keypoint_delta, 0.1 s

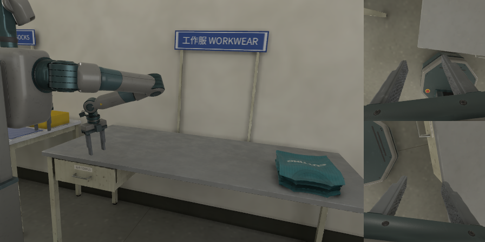R -447 478 1305, 4 99 13, 60 -12 79, 70. L -847 423 1499, 0 100 0, 100 0 -2, 68. Base. Camera 1375, 1 22 98, 100 -5 0

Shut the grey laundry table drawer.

R541482500492498497504504488 L500500500 B500500500
